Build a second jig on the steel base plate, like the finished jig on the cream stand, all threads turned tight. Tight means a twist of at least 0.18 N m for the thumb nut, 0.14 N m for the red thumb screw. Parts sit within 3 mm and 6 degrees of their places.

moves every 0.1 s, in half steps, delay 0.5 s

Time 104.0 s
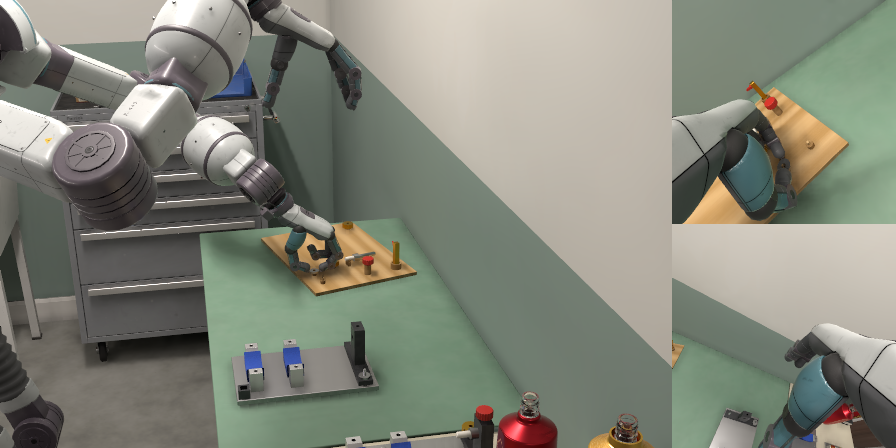C521 R486586635499600501600501504119t521486652i530630654m506630655e419591543 L484712728500600502402500482007t524462633i527425636m509446593e377626800

Lt500495499i501505498
Lm500500496
Lm500500496
Lt501496498m500500496
Lm500500496
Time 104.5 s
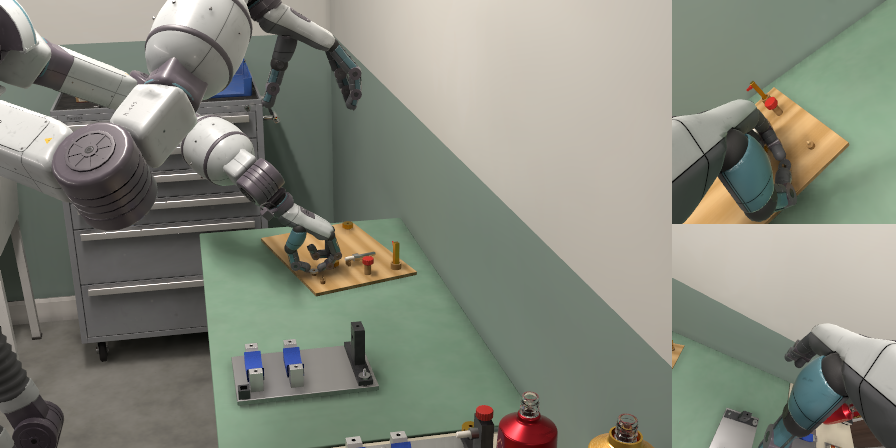C521 R486586635499600501600501504119t521486652i530630654m506630655e419591543 L484712728500600502402500482005t524462633i527427636m509446592e377626800

L500500500
L500490500m500499497
L500476498e503484506
L503464494
L504456484
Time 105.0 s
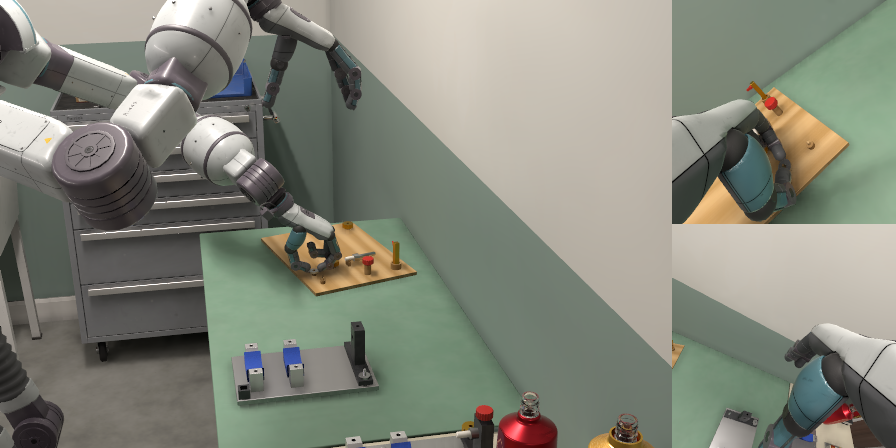C521 R486586635499600501600501504119t521486652i530630654m506630655e419591543 L484712728500600502402500482004t524461634i527427636m509446585e377626800

L505456468
L511456451
L517458429e544500468
L521464414e553504455
L522472404e556512442
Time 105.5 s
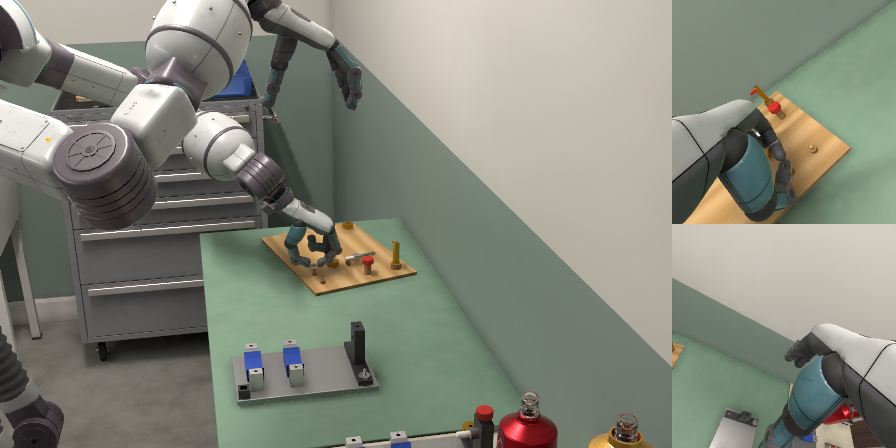C521 R486586635499600501600501504119t521486652i530630654m506630655e419591543 L484706727500600502402500482005t524462634i527427636m509445582e378623800

L524478400e555516435
L522488400e556518429
L523494398e554518425
L525496396e550516421
L523500396e547516418
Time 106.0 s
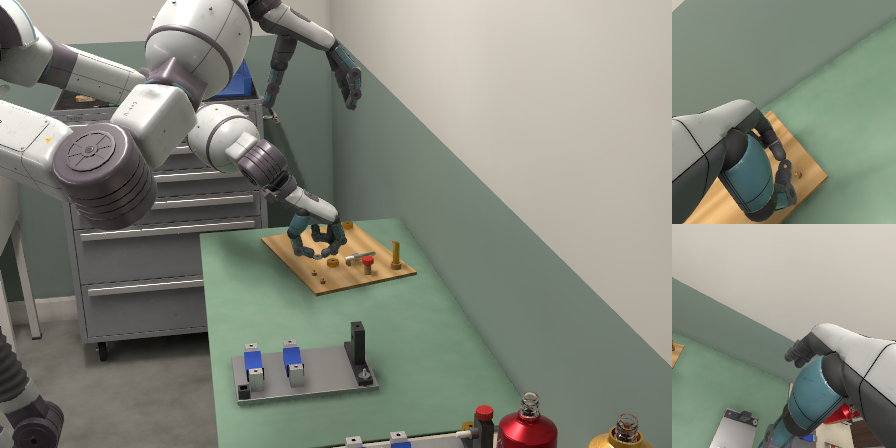C521 R486586635499600501600501504119t521486652i530630654m506630655e419591543 L488695709500600501402500482005t524462634i527427636m509445582e390624790

L523504398e543516416
L523508398e539514414
L523510398e535512411
L520514400e531512411
L519520410e525514416
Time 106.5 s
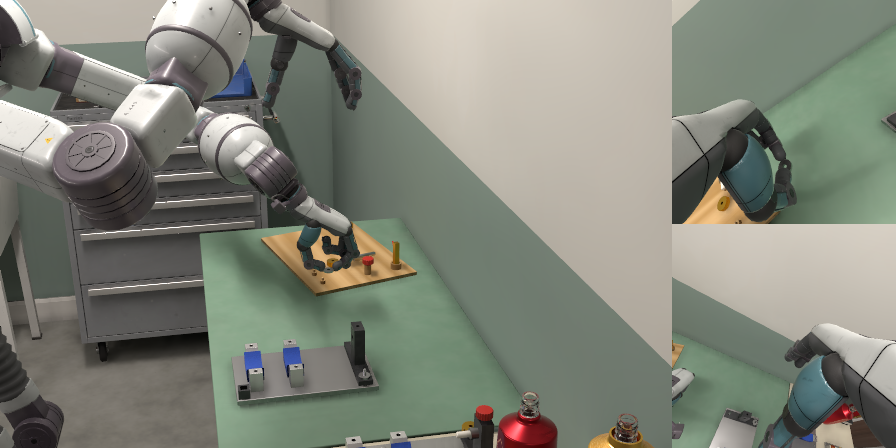C521 R486586635499600501600501504119t521486652i530630654m506630655e419591543 L494692681499600501402500482005t524462634i527427636m509445582e404628769

L518522421498500500500e518512425
L515524437e510510439
L509526453e505510450
L505526472
L501522488
